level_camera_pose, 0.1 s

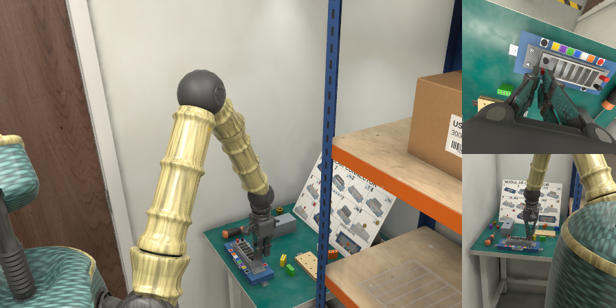R 56 930 1161, -1 100 1, -43 -1 90, 7. Camera 1009, -2 43 90, 100 6 0
R514732540499600501457499590007

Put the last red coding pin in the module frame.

R514733540499600501457499590018
